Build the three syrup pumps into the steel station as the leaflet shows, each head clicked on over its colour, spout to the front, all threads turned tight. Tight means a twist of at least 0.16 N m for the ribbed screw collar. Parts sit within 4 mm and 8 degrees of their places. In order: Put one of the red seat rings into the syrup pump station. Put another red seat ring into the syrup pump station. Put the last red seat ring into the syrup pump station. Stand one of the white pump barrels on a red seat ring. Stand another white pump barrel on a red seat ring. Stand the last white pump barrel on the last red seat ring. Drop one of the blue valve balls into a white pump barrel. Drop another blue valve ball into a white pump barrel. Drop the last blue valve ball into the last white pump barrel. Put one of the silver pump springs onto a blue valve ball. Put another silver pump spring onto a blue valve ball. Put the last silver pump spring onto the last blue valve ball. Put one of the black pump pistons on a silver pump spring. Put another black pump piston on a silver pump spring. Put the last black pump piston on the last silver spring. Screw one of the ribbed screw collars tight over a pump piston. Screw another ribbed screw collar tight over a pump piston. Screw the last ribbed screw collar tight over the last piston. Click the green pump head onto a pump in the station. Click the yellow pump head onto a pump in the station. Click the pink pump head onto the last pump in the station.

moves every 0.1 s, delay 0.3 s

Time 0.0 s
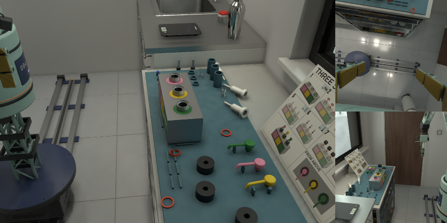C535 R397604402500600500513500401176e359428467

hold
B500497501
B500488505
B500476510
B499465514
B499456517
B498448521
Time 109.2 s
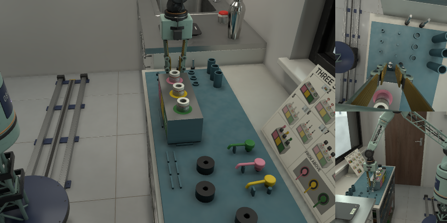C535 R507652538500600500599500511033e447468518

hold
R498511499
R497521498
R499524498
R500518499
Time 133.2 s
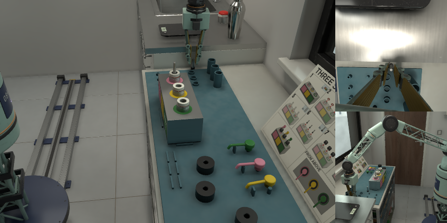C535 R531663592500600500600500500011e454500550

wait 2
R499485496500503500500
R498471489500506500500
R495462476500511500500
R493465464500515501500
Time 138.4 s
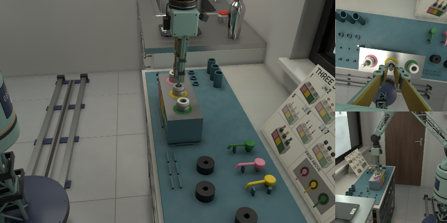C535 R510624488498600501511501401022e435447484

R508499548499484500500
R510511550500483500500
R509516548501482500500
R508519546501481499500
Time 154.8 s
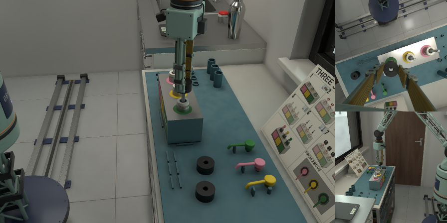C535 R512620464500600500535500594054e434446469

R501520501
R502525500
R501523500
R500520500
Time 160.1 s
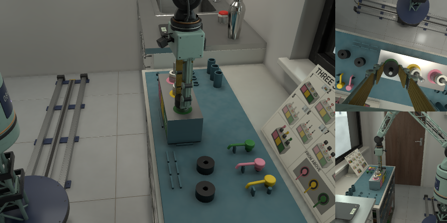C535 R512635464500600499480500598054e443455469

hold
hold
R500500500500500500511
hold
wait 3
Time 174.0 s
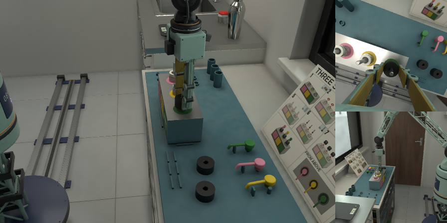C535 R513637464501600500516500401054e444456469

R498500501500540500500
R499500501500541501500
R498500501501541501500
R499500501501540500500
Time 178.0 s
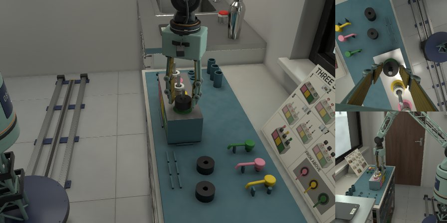C535 R512637464500600500402501520065e444456469

R500500500500460500500
R500500500500461500500
R500500500500460500500
R500499500500460500500
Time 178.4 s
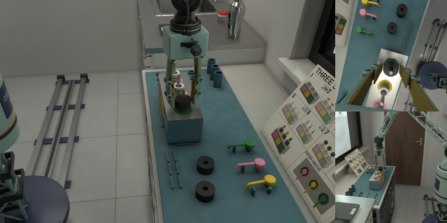C535 R512637464500600500408500460065e444456469

R500500500500460500500
R500501500500461501500
R500500500500461501500
R501500500500460500500
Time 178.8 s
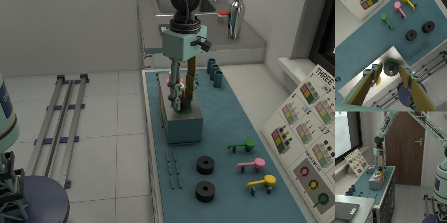C535 R512637464500600500448500414065e444456469

R500500500500460500500
R500500500500461500500
R500500500500460500500
R500500499500460500500
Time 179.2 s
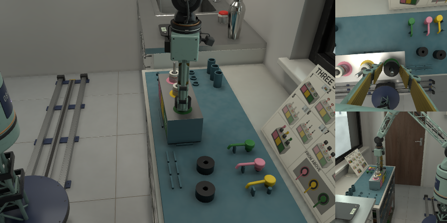C535 R512637464500600500507500400065e444456469

R500500500500460500500
R500500500500461500500
R500500500500461500500
R500500500500460500500
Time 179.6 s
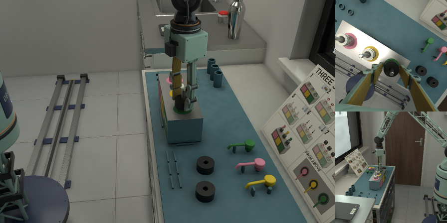C535 R512637464500600500563500422065e444456469

R500500500500460500500
R500500500500460500500
R500500500500460500500
R500500500499460500500
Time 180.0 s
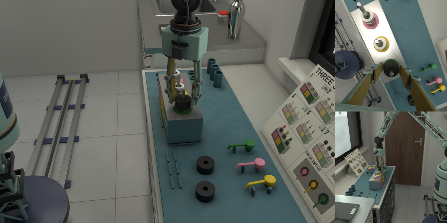C535 R512637464500600500596500472065e444456469

R500500500499460500500
R500500500500461501500
R500500500500468501484
R500500500500484500500
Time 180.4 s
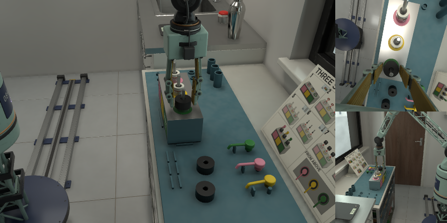C535 R512637464500600499595500533065e444456469

hold
hold
R500500500500508500500
R500500500500524500493
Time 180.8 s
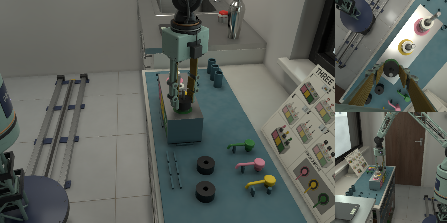C535 R512637464500600499581501559055e444456469

R500500500500536499504
R500500500500540499500
R500500500501540499500
R499500500501540499500
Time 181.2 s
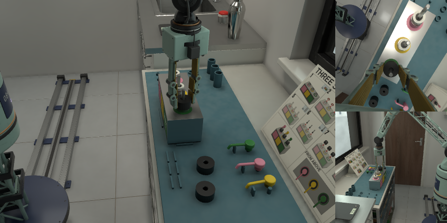C535 R512637464500600499595500530054e444456470

R499500499500540499500
R499500499499540500500
R499500500500539500500
R499500500500540499500
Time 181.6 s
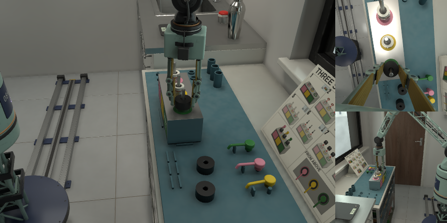C535 R512637464500600500595500470055e444456469

R499500500500540499500
R499500500500540500500
R499500500500540500500
R498500500500540500500
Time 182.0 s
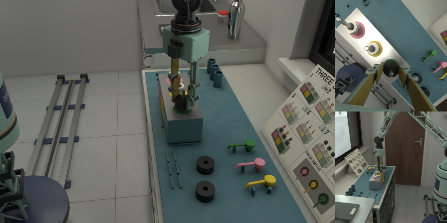C535 R513637464500600500561500421054e444456469

R498500500500540500500
R498500500500539500500
R498500501500540500500
R498500501500540500500
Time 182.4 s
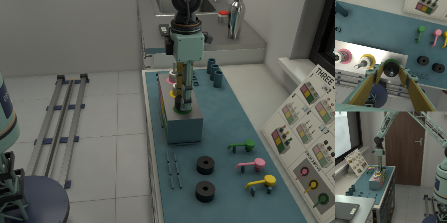C535 R513637464501600500504500400054e444456469

R498500501500540501500
R499500501500540501500
R499500501500539501500
R499500501500539500500
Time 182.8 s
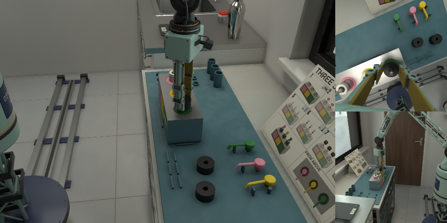C535 R512637464501600499445500416054e444456469

R499500501500540500500
R499500501500540500500
R499500501501540500500
R499500501501540500500
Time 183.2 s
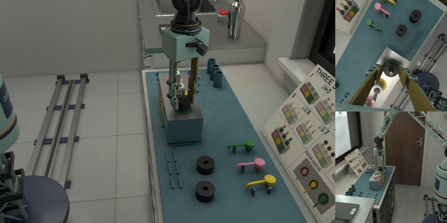C535 R512637464500600499407500463054e444456469

R499500501500539499500
R499500501500539499500
R499500501501532499500
R499500501501517500500
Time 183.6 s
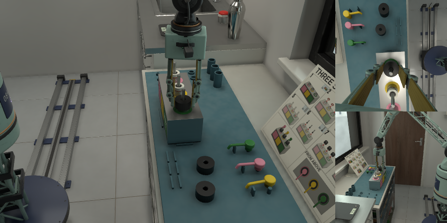C535 R512638464500600499403500523054e444457469

hold
hold
R499499501500511500500
R499499501500524500500
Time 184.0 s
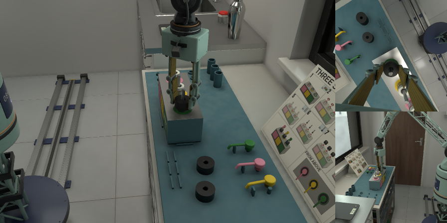C535 R512638464500600499414500551054e444456469

R499499501500529500500
R499499501500527500500
R499499500500517500500
hold
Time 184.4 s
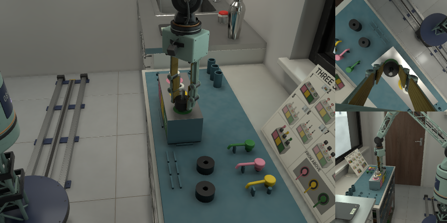C535 R512638464500600499432500573054e444457469

hold
R499499501500501500513
hold
hold
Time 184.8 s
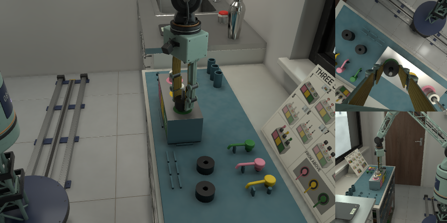C535 R512638464500600499443501582055e444456469

hold
hold
hold
R500486499500498500500
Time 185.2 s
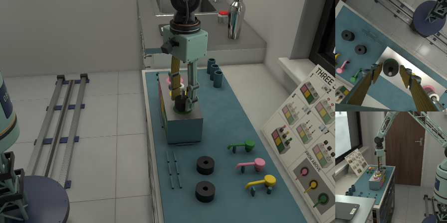C535 R512637464501600499444501583068e444456469

R500470498500493500500
R501457493500485501500
R504455485500477501500
R506463471500472501500
R507473460500469501500
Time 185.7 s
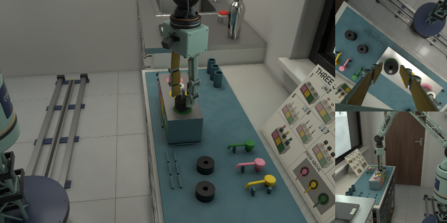C535 R512629463501600499437501578068e438450469

R510489452500468501500
R510502449500467501500
R510512449500466501500
R510517451499466500500
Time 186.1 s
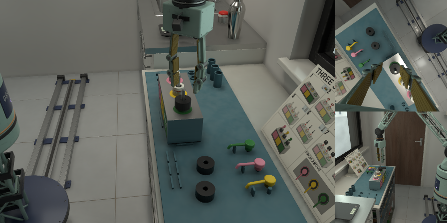C535 R515614450501600500411501545068e433446460

R509522454499466499500
R509525454499466499500
R509529455499466499500
R508531458498466499500
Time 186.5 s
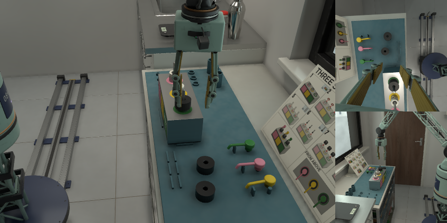C535 R519619428500600501400500495068e438454447

R507533459498467499500
R508536462498469499500
R507540465499471499500
R506541470499473498500
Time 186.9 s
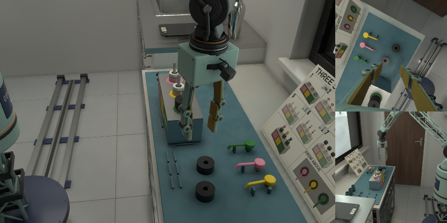C535 R523632409499600501416500445068e445466435

R504537480499479498500
R502530490498486498500
R500519497498493498500
R500510499
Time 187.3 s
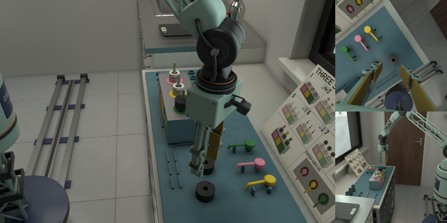C535 R526649395499600502447501415068e451480425

R500503500
hold
hold
hold
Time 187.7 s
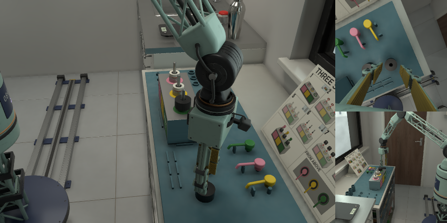C535 R526655393500600501455500411068e453483424

hold
R501511500
R502521501
R502525501
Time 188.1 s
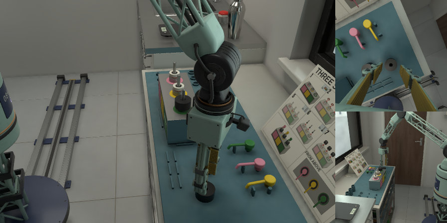C535 R526656394500600500455500411068e453483424

R501519500
R500512500
R500510500
hold
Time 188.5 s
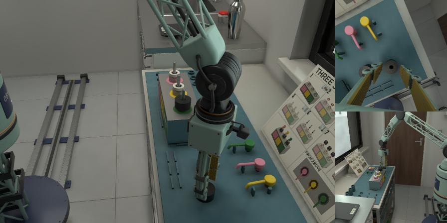C535 R527664394500600500455500411068e456490423

hold
hold
R500500500500500500460
R500501500500500500460
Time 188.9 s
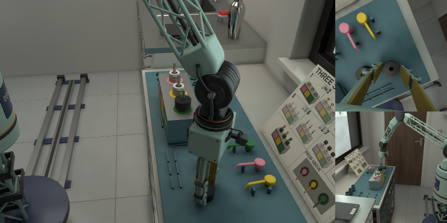C535 R527667394500600500455500411068e457491422

R500500500500500500460
R500500500500500500460
R500500500500500500490
R500500500500500500490
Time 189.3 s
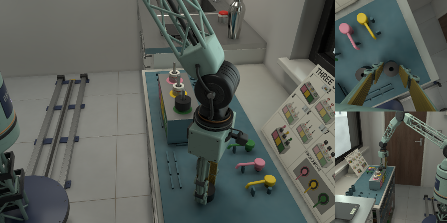C535 R527667394500600500455500411055e457491422

R500500500500500500490
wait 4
R499486501500495500500
R499471504500488500500
R497460512500478501500
R497460520500470501500
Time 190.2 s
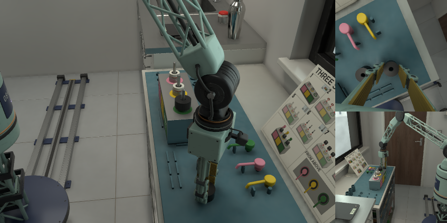C535 R527667394500600500456500410055e456490423

R495463527500466502500
R494466531500465501500
R495472532500466502500
R494474532501466502500
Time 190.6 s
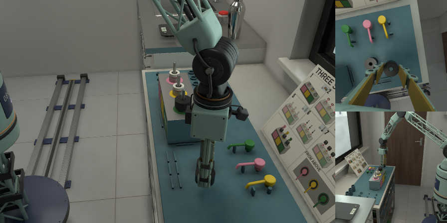C535 R525650400501600500491500400055e450476430

R494477533501466502500
R494479533501466501500
R495480533501466501500
R494481533501465502500
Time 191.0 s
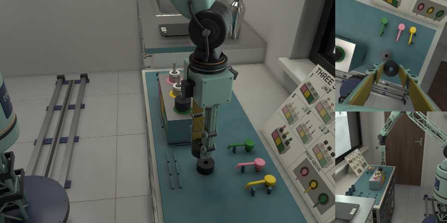C535 R523638414501600499542499409055e446465440

R494482533501466502500
R494483533501466501500
R494484533501466501500
R494484534501466501500
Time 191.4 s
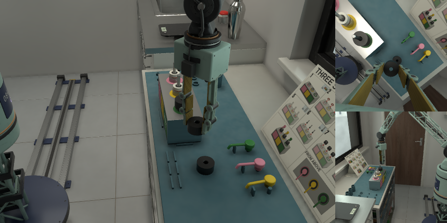C535 R520629428501600499582499443055e441457450

R494485535501466501500
R493486535501466501500
R493487536501466501500
R493488536501466501500
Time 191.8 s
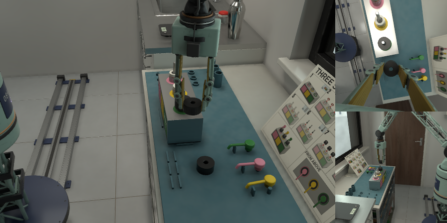C535 R518622443501600499600499492055e437450459

R494489537501466501500
R493490539501466501500
R492491541501466501500
R492493542501466501500
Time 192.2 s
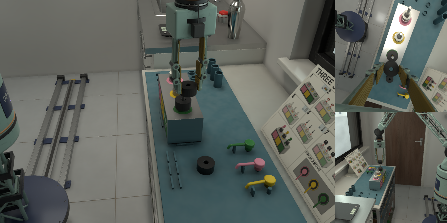C535 R515616459501600499590500544055e433445469

R492498544501467501500
R492504543501469501500
R495513531501475501500
R497518518502482501500
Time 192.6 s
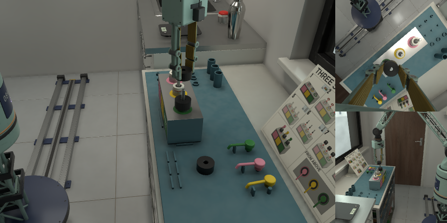C535 R511613477501600499556501583055e430442480

R499515506502491500500
R500509501502498500500
hold
hold
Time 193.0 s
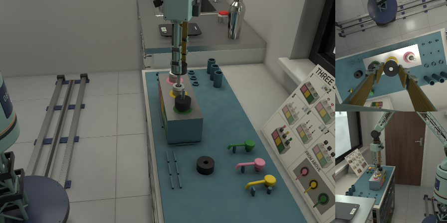C535 R509618489500600499525501597055e432445485

hold
hold
hold
R500510500
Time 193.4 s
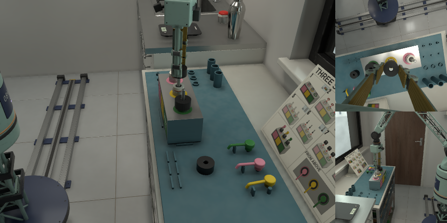C535 R509620489500600500524500597055e433445484

R500520499500500499500
R500525499
R499522500
R500519500
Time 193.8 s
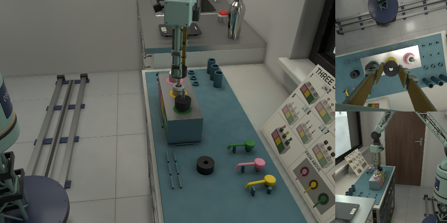C535 R509623489500600500525500597055e436447484

R501517500
R500511500
R500508500
R500504500500500499500
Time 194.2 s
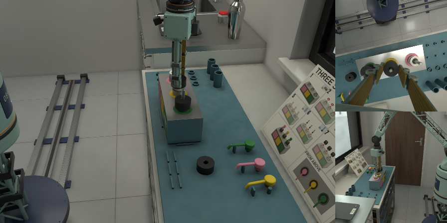C535 R509632488500600500525500597055e440452485

hold
hold
R500502500501517500500
R500502500501534500500
